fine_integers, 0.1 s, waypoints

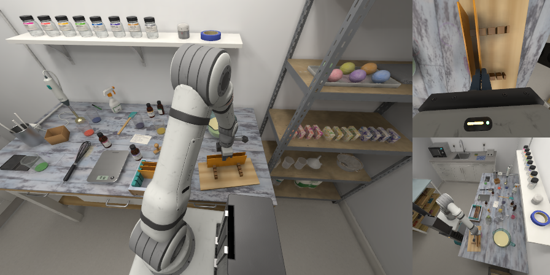R -112 -408 93, -1 0 -100, -22 98 0, 2. Base. Head -84 47. Camera -68 71 757, 7 -68 -73, -99 -11 0
-11217,-40764,9335,3426,-31162,36,180,0,0,0,-14654,8203

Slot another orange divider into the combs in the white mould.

-11217,-40764,14335,3241,-31204,56,0,33,-1,0,-14520,8157
